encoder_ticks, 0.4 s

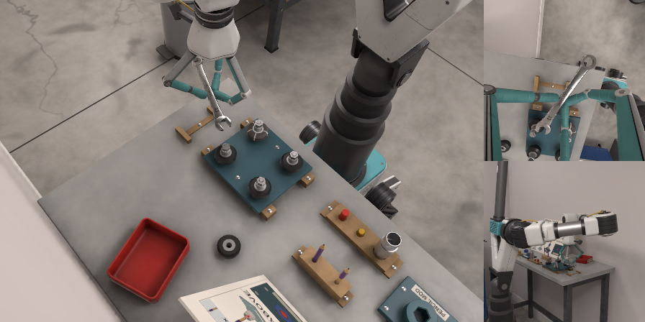R joints 110 46 -99 122 -83 86 93, 401 -107 49, 2 0 -100, -96 29 -1, 8, tips 0 -17 167, 4 5 166, -6 4 166. Torso joints 263. Camera 720 312 705, -36 -37 -86, -77 63 6
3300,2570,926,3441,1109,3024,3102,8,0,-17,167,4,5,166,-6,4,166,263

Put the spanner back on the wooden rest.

3301,2538,895,3378,1102,3007,3501,0,0,-10,164,0,0,163,-2,-1,163,264
